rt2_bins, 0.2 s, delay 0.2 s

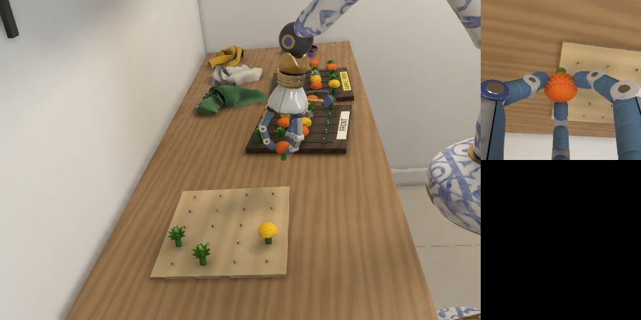R 540 -76 120, 19 3 -98, 38 92 10, 32, tips 0 -24 147, 21 12 146, -21 12 146. Base. Camera 469 1045 663, 14 -88 -45, -99 -10 -11

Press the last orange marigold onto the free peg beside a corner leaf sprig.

0 116 92 128 129 128 126 223 128 128 128 128 128 128 128 128 128 128 128 128
